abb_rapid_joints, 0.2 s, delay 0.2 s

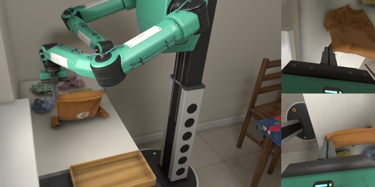R joints 68 18 -102 119 63 -84 15, 356 7 994, 0 0 -100, 100 0 0, 3. L joints 69 16 -89 84 70 -84 -21, 589 6 998, -1 0 -100, -100 0 1, 1. Torso joints 838. Base. Camera 679 1141 1633, -36 -80 -49, -92 38 7
T_ROB_R: MoveAbsJ [68.2,17.7,-102.3,118.7,62.5,-84.4,14.6], vmax, fine, tool0;
T_ROB_R: g_MoveTo 3.4;
T_ROB_L: MoveAbsJ [68.8,15.9,-88.5,83.6,70.3,-83.6,-21.4], vmax, fine, tool0;
T_ROB_L: g_MoveTo 1.2;
Set_torso [838.0];
Set_base [0.0,0.0,0.0];

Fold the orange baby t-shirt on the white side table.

T_ROB_R: MoveAbsJ [68.0,17.4,-102.3,118.5,62.5,-84.4,14.6], vmax, fine, tool0;
T_ROB_R: g_MoveTo 1.8;
T_ROB_L: MoveAbsJ [68.7,16.1,-88.6,83.8,70.3,-83.6,-21.4], vmax, fine, tool0;
T_ROB_L: g_MoveTo 0.0;
